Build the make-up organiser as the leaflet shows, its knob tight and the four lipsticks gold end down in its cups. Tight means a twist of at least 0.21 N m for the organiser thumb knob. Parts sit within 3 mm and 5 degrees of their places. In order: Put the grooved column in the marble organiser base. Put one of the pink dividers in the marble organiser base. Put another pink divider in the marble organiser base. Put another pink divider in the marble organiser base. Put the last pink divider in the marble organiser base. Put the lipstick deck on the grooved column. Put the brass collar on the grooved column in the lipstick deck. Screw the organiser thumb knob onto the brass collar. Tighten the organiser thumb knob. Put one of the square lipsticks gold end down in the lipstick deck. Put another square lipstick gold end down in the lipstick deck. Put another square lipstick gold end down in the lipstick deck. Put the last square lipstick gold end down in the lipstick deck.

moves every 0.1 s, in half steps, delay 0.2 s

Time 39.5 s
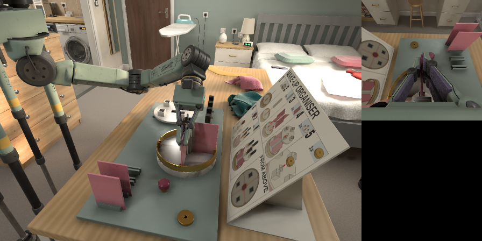C532 R504585359486565425402500519003e455585463

R500502500
hold
R500490500
R500470500
R500448500500496500509
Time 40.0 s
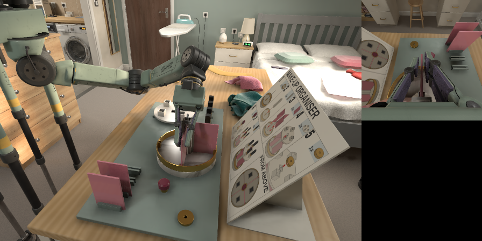C532 R504585359486565425402500519013e455585463

R496428499500490500500
R484428492502482501500
R465446484502472501500
R448460478501464503500
R443468476501462503500
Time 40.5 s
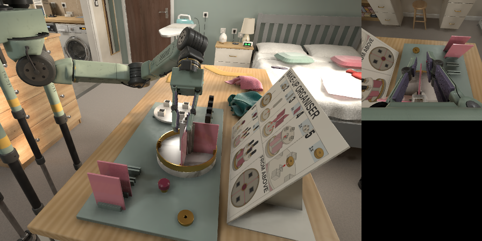C532 R502571359491565425401499511022e456577464

R443470476503462503500
R441470475503462503500
R441470475501462503500
R443470476501462503500e506440494
R441470475503462503500e511430481
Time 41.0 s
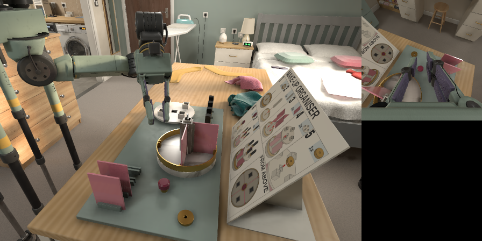C532 R487562352517567428403498476022e455568470

R441470475504462501500e512420470
R445474476502462501500e511418463
R448482480501462503500e510422455
R452494481503462503500
R457506483503460503500
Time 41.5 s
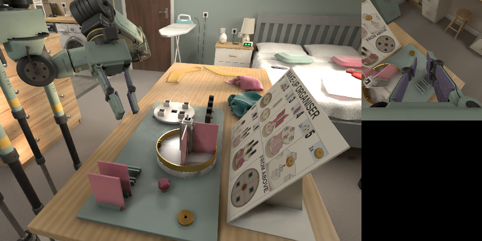C532 R472554346540569440418498443022e457548465

R465516486503462503500
R470528489503462503500
R474540491504462501500
R479552493504464501500
R484560497501464503500
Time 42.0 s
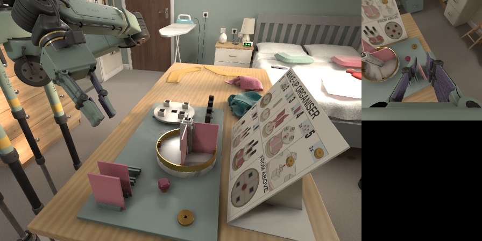C532 R461556342557571459443498418022e458530449

R490568499501464503500
R492570499504468501500
R496558501504476501500
R499540502501484503500
R499520502
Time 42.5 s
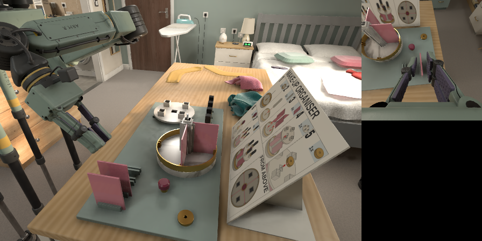C532 R457573341566573482473500404022e459525431

R500506500500498500500
hold
hold
R507518498
R514536496500500500491
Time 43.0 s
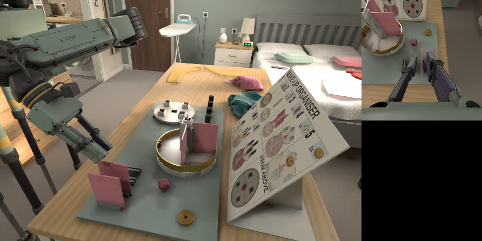C532 R457578341567573487481500402022e460526427

R518550496
R517550495
R511544498
R504532499
R500518500
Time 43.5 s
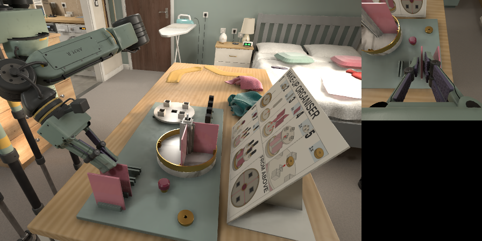C532 R460588340567573487481501402013e462531427

R500506500
hold
hold
R500500500500500500487
hold
hold
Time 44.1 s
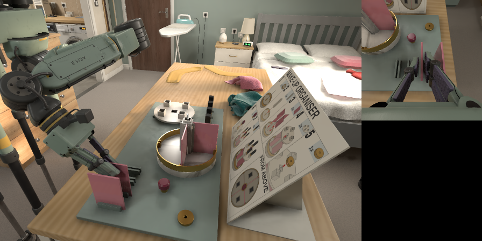C532 R461592340567573487481500402013e462533426

hold
hold
hold
hold
hold
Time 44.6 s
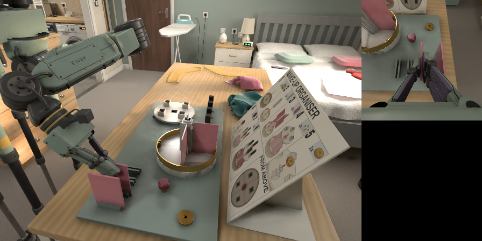C532 R461592340567573487481500402003e462533426

R500488500
R500468500
R502442501500506500500
R504420501499518502500
R510406508499528502500
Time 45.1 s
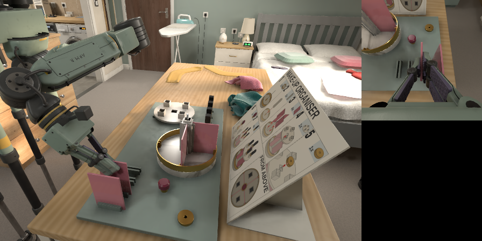C532 R461589340567573487480500402003e462531427

R516402514500534500500
R522404521500536500500e485502590
R530414530498536499500e485520590
R538426537498538499500e484532590
R544434543498538499500e484544590
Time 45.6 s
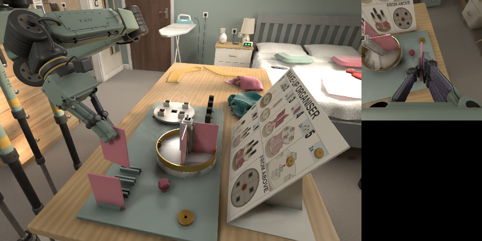C532 R464565343561574471456500410003e458526445

R547446548500538500500
R553454555501538498500
R557462560501538498500
R560470563500538500500
R564474567500538500500
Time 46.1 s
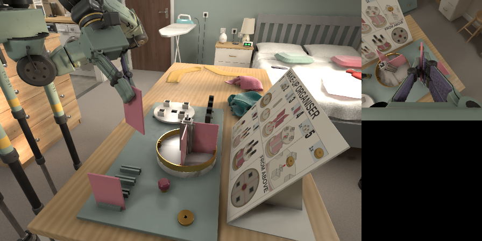C532 R476548355547574451428500431003e454538468

R564476567498538499500
R565476567500538500500
R564478567501536498500e506530496
R560486563501536498500e507522492
R556498558501538498500e508514488
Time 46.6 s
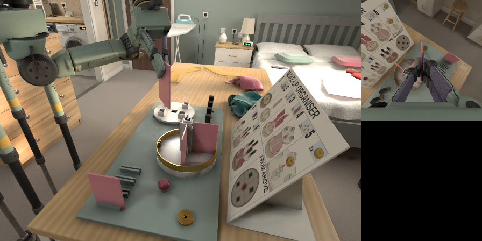C532 R493540373526573437408499461003e451552477

R548512551501538498500e513512481
R540532544503536499500
R531552534502534501500
R521568524500532500500
R512570513501528498500
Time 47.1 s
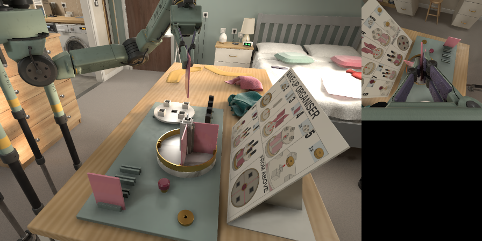C532 R507541388503573432400499495003e453557473

R506560506501520498500
R501540503502512501500
hold
hold
hold
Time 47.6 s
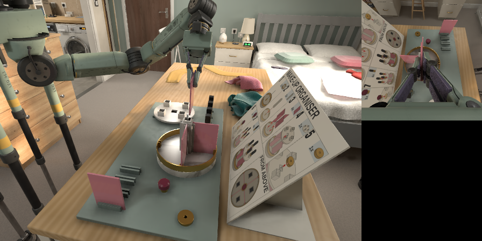C532 R510557392488573433402499518003e455565471

R497508501
R496516501501502498500
R497522501
R500524500
R500538500
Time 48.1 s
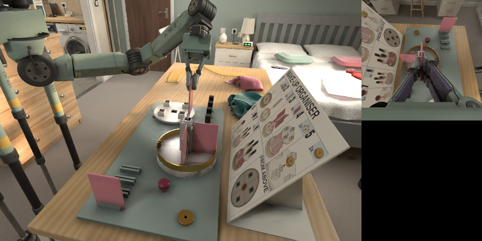C532 R510559392487573433402500518003e454566471

R500552500
R500562500
R499564497
R499556497
R499540497
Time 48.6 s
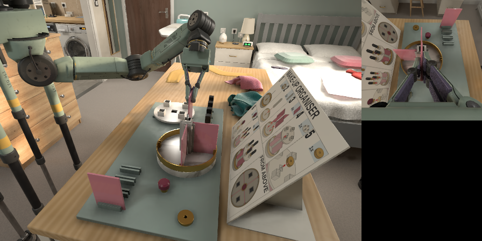C532 R510571392487573433402500519003e452574473

R500520500
R500506500
hold
hold
R500502500
R500506500
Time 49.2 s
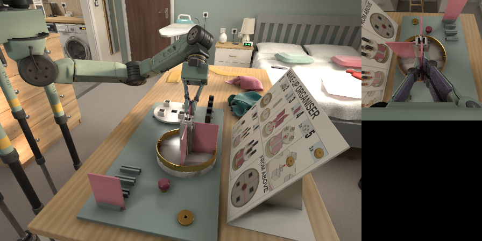C532 R509580391487573433402500519003e450580474

R500510500
R500512500
R500510500
R500510500
R500512500
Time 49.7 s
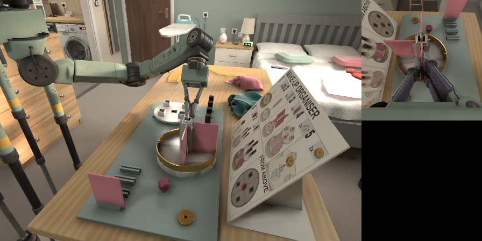C532 R509582391487573433402500519003e450581474

R500512500
R500512500
R500512500
R500512500
R500510500
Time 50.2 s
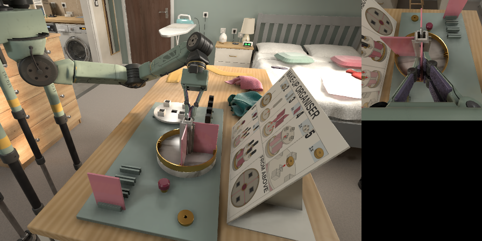C532 R509585391487573433402500519003e449583474

hold
hold
R500500500500500500500
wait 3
R500500500500500500510
R500500500500500500507
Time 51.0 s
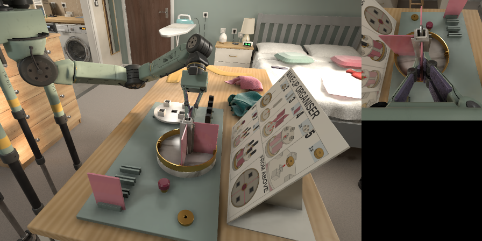C532 R509586392487573433402500519003e449584474

hold
hold
R500498500
R500482500
R500462500499500502509
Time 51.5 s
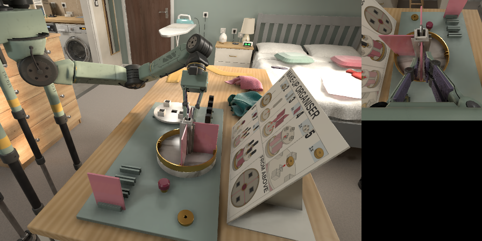C532 R509586392487573433402500519013e449584474

R501438498500498500500
R496424494500494500500
R479432476500482500500
R459452454500470500500
R449466440500464500500
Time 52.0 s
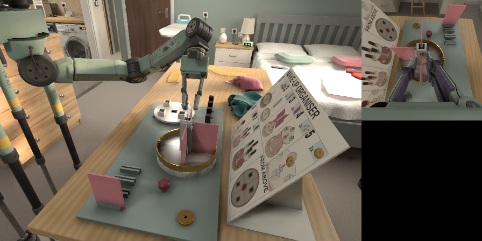C532 R509572390490573433401500515022e451577474

R444472436500462500500
R442474435498464499500
R440474435497464501500
R442474435499464502500e512468489
R441474433500464500500
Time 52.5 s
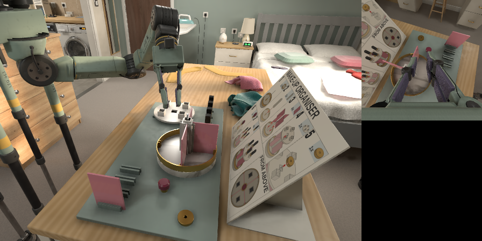C532 R494564374513573433402501481022e449573478

R442474435500464500500
R442474435499464502500
R442474435497464501500
R444476436498464499500
R443480438500464500500
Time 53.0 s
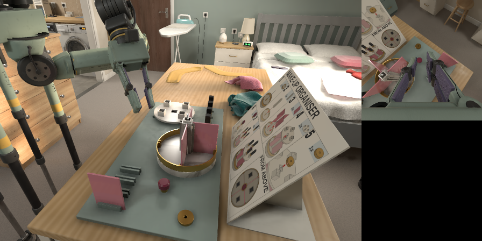C532 R478556356535574442414500449022e454558472

R446486441500464500500
R451498447500464500500e514430412
R456508451499464502500
R462522457499464502500
R466534465500464500500
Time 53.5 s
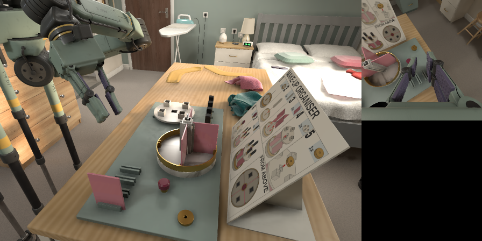C532 R464553340553573457436501423022e460536451

R472548471500464500500
R476560477500464500500
R484570484500468500500
R489576490500470500500
R493568495500476500500
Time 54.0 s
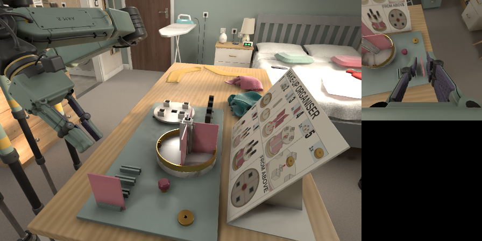C532 R456565332564573476465500406022e460526427

R496550499500484500500
R499524502500492500500
R500508500
hold
hold
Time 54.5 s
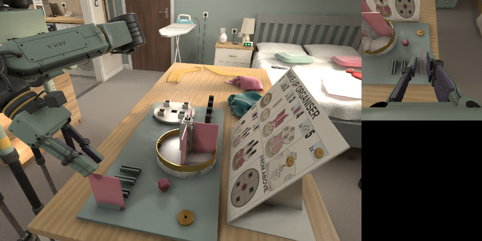C532 R455579331567573487481500402022e460529416

R505516498
R511534498499500502491
R516548497
R516550497
R511544498
R507532498
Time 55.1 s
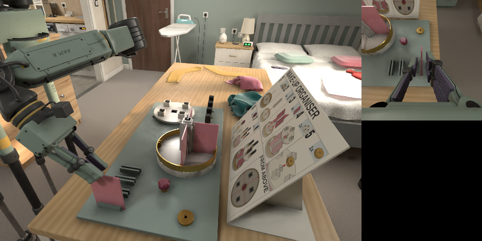C532 R457585330567573487481500402015e461532416

R503518499
hold
hold
R499500502500500500487
R500500500
hold
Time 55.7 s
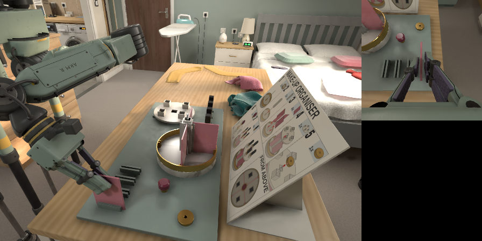C532 R459592330567573487481500402013e462536416

hold
hold
hold
R500496500
R500478500
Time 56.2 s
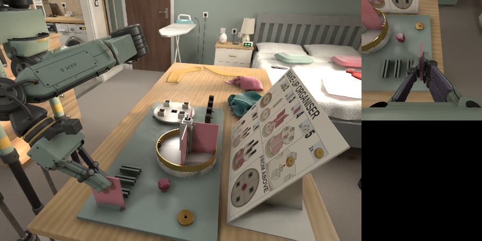C532 R459592330567573487481500402003e462536416

R501456503
R509438516
R522428533e495476549
R538434556
R549448572
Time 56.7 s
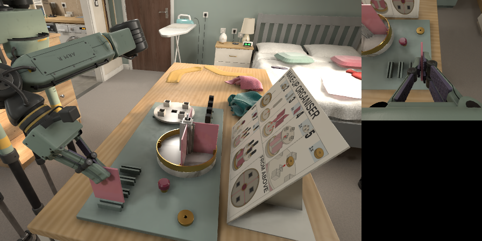C532 R459584331567573487481500402003e461532419

R555454580
R556456583
R554458582
R558456584
R556456583
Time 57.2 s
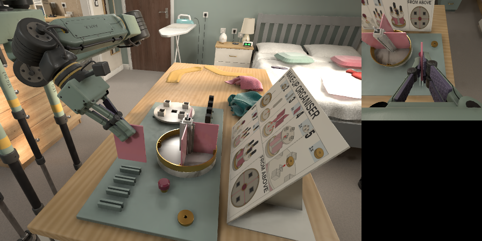C532 R472569350566574486480500402003e459529444

R554458582
R553460580
R550464575
R537490553
R520514528e494524523
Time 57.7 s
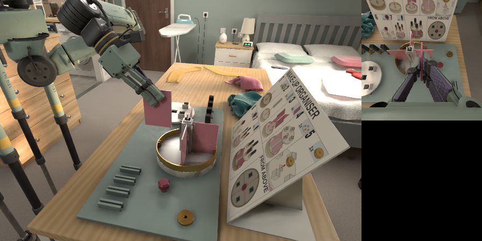C532 R487557372566574487480500402003e451531469

R508516513
hold
R500500500500498500500
R501500498
hold
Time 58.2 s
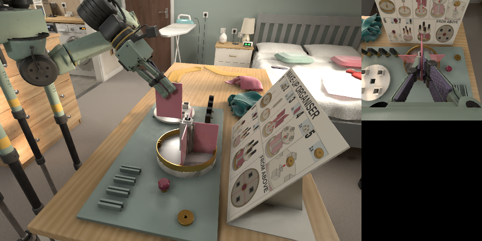C532 R492557380567573487481500402003e448535476

R498502499
R498508499
R499516497
R501520498
R500526500
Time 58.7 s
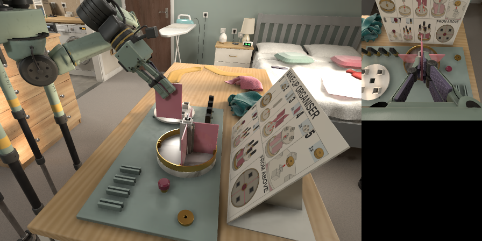C532 R492558380567574487481500402003e448536475

R499540502
R500552500
R503560499
R502564501
R502556501
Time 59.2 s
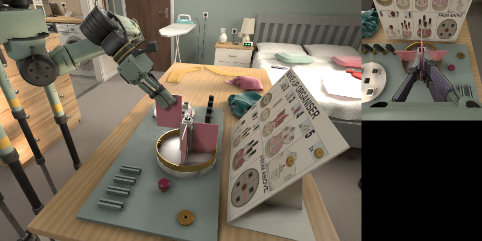C532 R492567380567573487481500402003e449540476

R502540501
R500522500
hold
hold
hold
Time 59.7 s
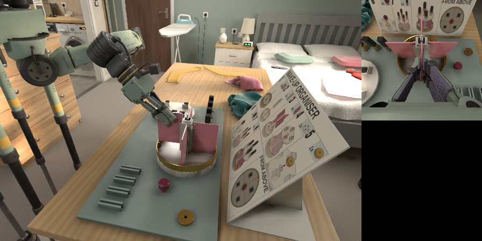C532 R493580380567573487481500402003e449546477

R502502501
R502506501
R500510500
R500512500
R500512500
R500510500
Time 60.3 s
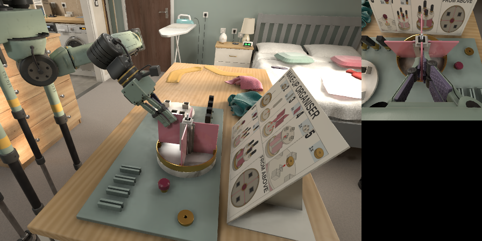C532 R493581380567573487481500402003e449546478

R500510500
R500512500
R500512500
R500512500
R500510500
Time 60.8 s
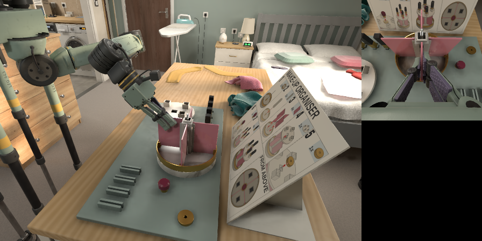C532 R493585380567573487481500402003e450548478

R500508500
hold
hold
R500500500
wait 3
R500500500500500500510
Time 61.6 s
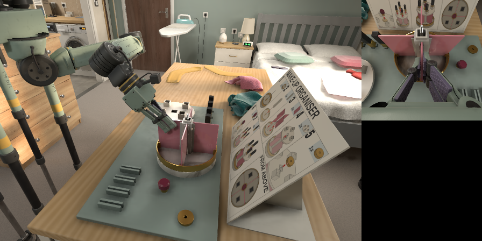C532 R493586380567573487481500402003e450549478

R500500500500500500507
hold
hold
R500498500
R500484500
R500462500
